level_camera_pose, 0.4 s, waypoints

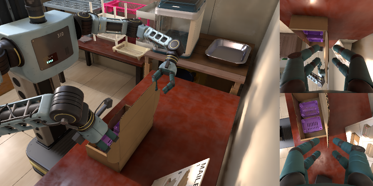R -97 500 406, 26 91 31, 77 0 -64, 30, tips 18 -23 131, 19 23 131, -19 23 131, -19 -23 131. L 110 558 761, -36 61 -71, 90 1 -44, 30, tips 19 23 131, 19 -23 131, -19 -23 131, -19 23 131. Base. Camera 1352, 1 61 79, 100 -2 0
R476625352526591531577500436030t500500500i500500500m500500500r500500500 L527640440464561429590501456030t500500500i500500500m500500500r500500500 B500500500

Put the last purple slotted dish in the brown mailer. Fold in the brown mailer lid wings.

R475625352526591531576501436030 L527640440465561429590500456030 B500499500
